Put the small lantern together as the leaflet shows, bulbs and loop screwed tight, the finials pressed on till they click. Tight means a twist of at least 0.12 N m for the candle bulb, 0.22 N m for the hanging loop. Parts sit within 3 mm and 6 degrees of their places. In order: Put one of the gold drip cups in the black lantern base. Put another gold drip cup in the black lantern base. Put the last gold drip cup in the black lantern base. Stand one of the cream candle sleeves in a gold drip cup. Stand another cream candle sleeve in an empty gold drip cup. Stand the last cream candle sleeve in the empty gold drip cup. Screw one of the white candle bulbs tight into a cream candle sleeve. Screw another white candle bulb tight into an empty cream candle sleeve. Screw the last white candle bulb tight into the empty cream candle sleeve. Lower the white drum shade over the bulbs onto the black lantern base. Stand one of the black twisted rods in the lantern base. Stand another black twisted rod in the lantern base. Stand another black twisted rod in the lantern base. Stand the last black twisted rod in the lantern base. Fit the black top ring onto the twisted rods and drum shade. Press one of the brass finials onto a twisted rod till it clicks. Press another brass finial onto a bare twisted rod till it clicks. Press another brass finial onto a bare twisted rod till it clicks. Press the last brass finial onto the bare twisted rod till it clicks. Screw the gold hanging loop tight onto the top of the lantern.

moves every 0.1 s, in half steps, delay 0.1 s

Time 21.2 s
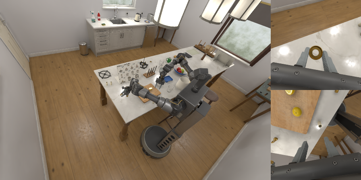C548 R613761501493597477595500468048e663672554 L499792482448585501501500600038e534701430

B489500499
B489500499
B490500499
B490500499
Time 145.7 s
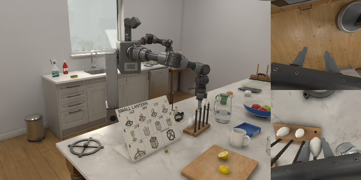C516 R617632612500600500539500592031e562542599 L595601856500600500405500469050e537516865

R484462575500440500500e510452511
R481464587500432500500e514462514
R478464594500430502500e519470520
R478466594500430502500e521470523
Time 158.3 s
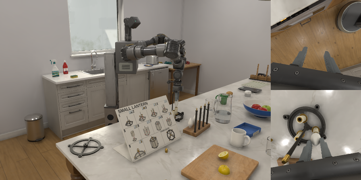C516 R583633656501600500546500589023e561526613 L623601821500600500400500494050e568516844

R498500498500602500500
R498500498500616500492e494528487
R498500500500616500500
R498500500500618500500
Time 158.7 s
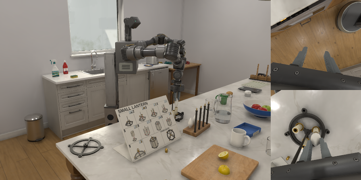C516 R583633656500600500591500542023e561529611 L623601821500600500400500494050e568516844

R500500500500618500500
R500500500500618500500
R500500500500616500500
R500500500500616500500
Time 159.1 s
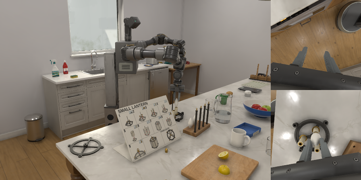C516 R583633656500600499593500464023e560533609 L623601821500600500400500494050e568516844

R500500500500618500500e497510496 Le500502500
R500500500500618500500e500502500 Le500502500
R500500500500616500500
R500500500500616500500e497504496
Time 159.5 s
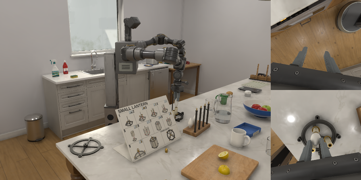C516 R583633656500600500539500408023e559535608 L623601821500600500400500494050e568516844

R500500498500618500500
R502500498500618500500
R502500498500618500500
R502500498500618500500
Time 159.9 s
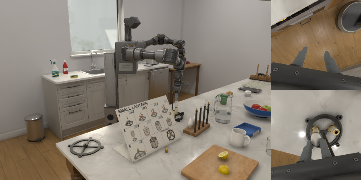C516 R583633656499600500462500408023e559537607 L623601821500600500400500494050e568516844

R502500498500618500500e500510498
R500500498498616500500
R500500498498618500500
R500500498500618500500e497502496
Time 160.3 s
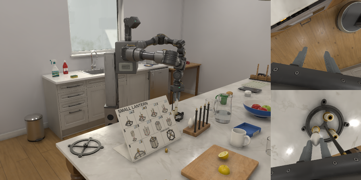C516 R583633656500600501407500463023e558540607 L623601821500600500400500494050e568516844

R499500496500616500500
R499500496500616500500e502494502
R499500496500618502500e504490503
R499500496500616502500
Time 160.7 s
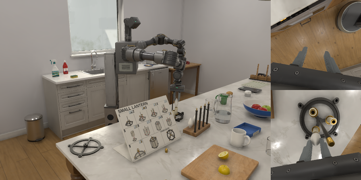C516 R583633656501600501408500540023e558541606 L623601821500600500400500494050e568516844

R497500496498618502500e500504500
R497502496498618502500
R498502498500616502500
R498502498500616500500e498510498
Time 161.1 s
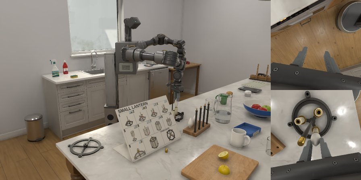C516 R583633656501600500465500594023e558541606 L623602821500600500400500494050e568516844

R498502498500594500500
R498500498500550500500
R498500498500516500500
hold
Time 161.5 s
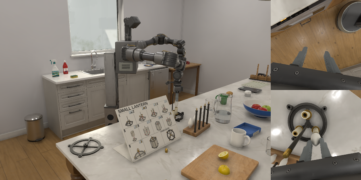C516 R583633656501600500516500599023e557542606 L623602821500600500400500494050e569516844

hold
R498500498500498500511
R498500498500492502500
R498500498500454502500
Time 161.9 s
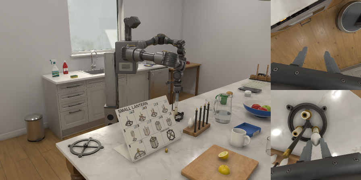C516 R583633656501600500516500599031e557542606 L623601821500600500400500494050e569516844

R500500500500414500500
R500500502500390500500e505486505
R500500502500384500500
R500498500500382500500
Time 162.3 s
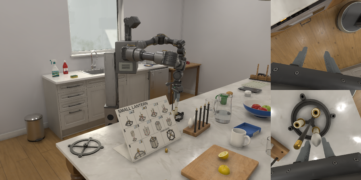C516 R583633656500600500460500592034e558541606 L623601821500600500400500494050e569516844

R500498500502384500500
R500498500502382500500e504484501
R498500500500382500500
R498500500500384500500
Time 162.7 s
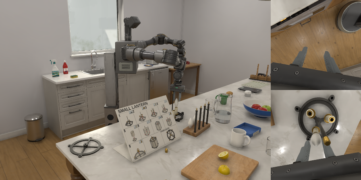C516 R583633656500600501407500536034e558539607 L623602821500600500400500494050e569516844

R500498500500384500500
R500498500500382500500e505482505
R500498500502382500500
R500498500502384500500
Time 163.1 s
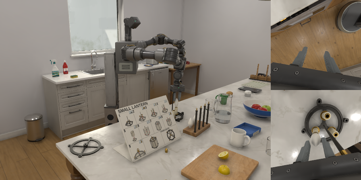C516 R583633656499600500409500458034e559536608 L623601821500600500400500494050e568516844

R498500500500384500500e505486507
R500500500500382498500
R500500500500382500500
R500500500502384500500e503482506
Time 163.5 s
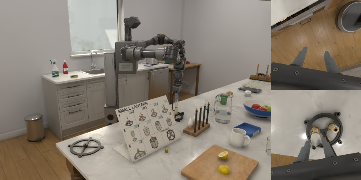C516 R583633656499600500467500406034e560533609 L623601821500600500400500494050e568516844

R500498500500384500500
R500498500500384500500
R498500500500382500500
R500500500502384500500
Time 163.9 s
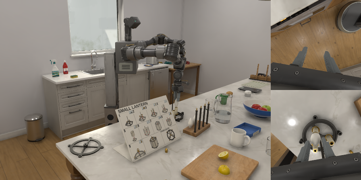C516 R583633656499600499544500410034e561530611 L623601821500600500400500494050e568516844

R500498500502384500500e497502496
R500498498500382500500
R498500498500382500500
R500500500500384500500e500500500
